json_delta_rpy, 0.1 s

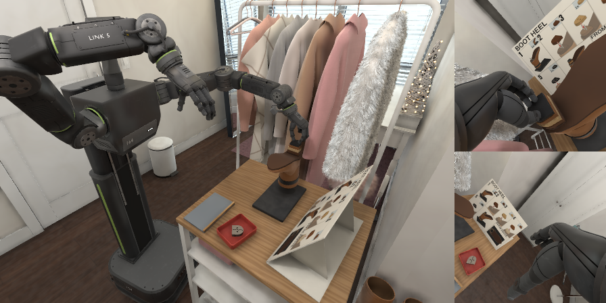R 490 -134 527, 0 0 -100, 100 0 0, 81, tips 13 -10 103, 18 89 104, 3 90 105, -11 90 102, -24 88 86. L 702 293 272, 0 -1 -100, -98 19 -1, 14, tips 12 -26 104, 20 -53 105, 5 -53 105, -9 -34 55, -18 -33 50. Base. Camera 812 -615 761, -37 76 -53, 90 43 -1

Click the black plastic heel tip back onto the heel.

{"right": {"position": {"x": -0.2, "y": -0.4, "z": 0.0}}, "left": {"position": {"x": -0.2, "y": -0.3, "z": -2.4}, "grip": 0.19}}
